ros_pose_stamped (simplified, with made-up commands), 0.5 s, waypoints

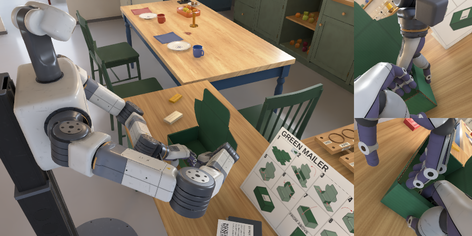R 513 -151 807, 0 0 -100, -7 100 0, 4, tips 15 45 122, 20 63 124, 4 64 124, -12 63 120, -28 63 109. L 432 -140 866, 24 0 -97, -97 -7 -24, 46, tips 15 -17 124, 20 -78 124, 4 -77 125, -12 -77 121, -28 -79 110. Base. Camera 123 -854 1700, 29 74 -60, 93 -38 -2
right_pose: {position: {x: 0.5134, y: -0.1509, z: 0.8074}, orientation: {x: -0.036, y: 0.999, z: 0.001, w: 0.002}}
right_gripper: {position: 0.0035}
right_thumb: {thumb_x: 0.0146, thumb_y: 0.0450, thumb_z: 0.1221}
right_index: {index_x: 0.0204, index_y: 0.0633, index_z: 0.1243}
right_middle: {middle_x: 0.0036, middle_y: 0.0637, middle_z: 0.1241}
right_ring: {ring_x: -0.0120, ring_y: 0.0630, ring_z: 0.1202}
right_little: {little_x: -0.0277, little_y: 0.0626, little_z: 0.1090}
left_pose: {position: {x: 0.4318, y: -0.1400, z: 0.8663}, orientation: {x: -0.728, y: 0.675, z: -0.086, w: 0.083}}
left_gripper: {position: 0.0458}
left_thumb: {thumb_x: 0.0152, thumb_y: -0.0167, thumb_z: 0.1241}
left_index: {index_x: 0.0202, index_y: -0.0782, index_z: 0.1245}
left_middle: {middle_x: 0.0038, middle_y: -0.0769, middle_z: 0.1250}
left_ring: {ring_x: -0.0123, ring_y: -0.0772, ring_z: 0.1213}
left_little: {little_x: -0.0278, little_y: -0.0793, little_z: 0.1096}
base: {forward: 0.0000, left: 0.0000, turn_left: 0.000}

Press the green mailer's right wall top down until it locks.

right_pose: {position: {x: 0.5142, y: -0.1505, z: 0.8053}, orientation: {x: -0.036, y: 0.999, z: 0.003, w: -0.001}}
right_gripper: {position: 0.0000}
right_thumb: {thumb_x: 0.0181, thumb_y: 0.0720, thumb_z: 0.1071}
right_index: {index_x: 0.0202, index_y: 0.0458, index_z: 0.1178}
right_middle: {middle_x: 0.0043, middle_y: 0.0568, middle_z: 0.1217}
right_ring: {ring_x: -0.0115, ring_y: 0.0581, ring_z: 0.1183}
right_little: {little_x: -0.0273, little_y: 0.0612, little_z: 0.1087}
left_pose: {position: {x: 0.4334, y: -0.1389, z: 0.8490}, orientation: {x: -0.725, y: 0.682, z: -0.068, w: 0.075}}
left_gripper: {position: 0.0455}
left_thumb: {thumb_x: 0.0153, thumb_y: -0.0163, thumb_z: 0.1240}
left_index: {index_x: 0.0214, index_y: -0.0763, index_z: 0.1256}
left_middle: {middle_x: 0.0037, middle_y: -0.0757, middle_z: 0.1246}
left_ring: {ring_x: -0.0123, ring_y: -0.0768, ring_z: 0.1213}
base: {forward: 0.0001, left: 0.0006, turn_left: 0.000}
